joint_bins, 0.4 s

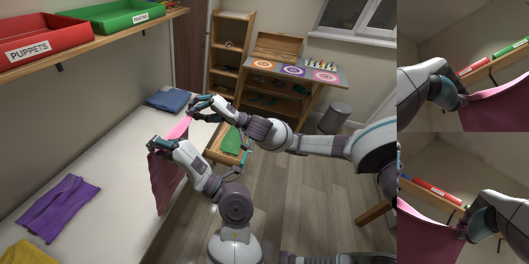R joints 43 41 -20 139 -17 -51 56, 689 -187 1231, 92 11 -37, 37 -1 93, 0, tips 22 45 154, 31 63 155, 7 64 155. L joints 51 19 -34 136 -28 -60 44, 692 31 1235, 92 -12 -37, -38 0 -93, 4, tips 22 -48 154, 31 -66 156, 6 -79 151. Torso joints 479. Base. Camera 462 324 1649, 26 -68 -68, -92 -39 4

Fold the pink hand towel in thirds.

126 128 129 130 127 128 128 0 128 128 128 128 128 128 128 128 128 127 128 128 130 127 127 128 0 128 128 128 128 128 128 128 128 128 128 128 128 128
